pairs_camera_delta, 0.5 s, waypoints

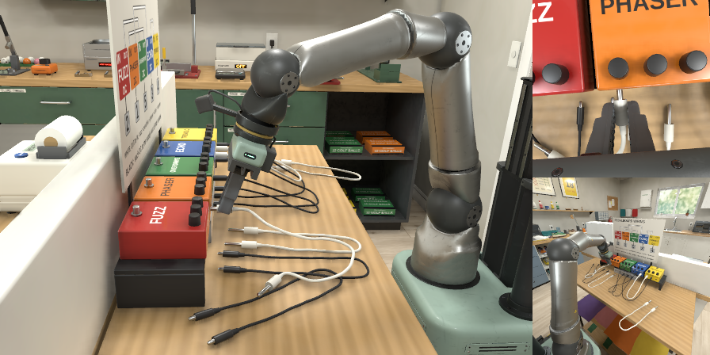R -66 42 785, -36 88 31, -7 -35 93, 13. Camera 409, 3 -94 -35

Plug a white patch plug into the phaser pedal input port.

position x=-22 y=+0 z=-1 rotation rx=+0.0 ry=-0.1 rz=+0.4 grip=-13
